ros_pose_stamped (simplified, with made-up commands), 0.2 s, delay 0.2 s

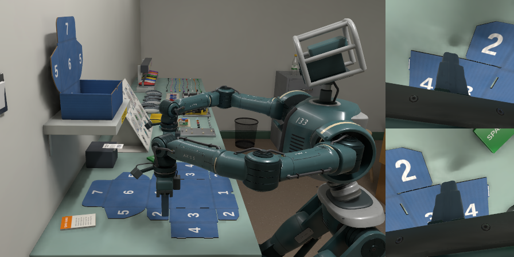R 548 -225 51, 0 -4 -100, -2 -100 4, 0. L 557 198 47, -1 4 -100, -1 -100 -4, 0. Base. Camera 543 1200 627, -6 -95 -30, -100 5 2
right_pose: {position: {x: 0.5484, y: -0.2247, z: 0.0506}, orientation: {x: 1.000, y: -0.009, z: -0.002, w: 0.020}}
right_gripper: {position: 0.0000}
left_pose: {position: {x: 0.5574, y: 0.1981, z: 0.0471}, orientation: {x: -1.000, y: 0.004, z: 0.004, w: 0.022}}
left_gripper: {position: 0.0000}
base: {forward: 0.0000, left: 0.0000, turn_left: 0.000}

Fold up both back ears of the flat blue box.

right_pose: {position: {x: 0.5637, y: -0.2185, z: 0.0119}, orientation: {x: 1.000, y: -0.005, z: 0.003, w: 0.020}}
left_pose: {position: {x: 0.5717, y: 0.1936, z: 0.0074}, orientation: {x: -1.000, y: 0.004, z: 0.002, w: 0.022}}
base: {forward: -0.0002, left: -0.0001, turn_left: 0.000}
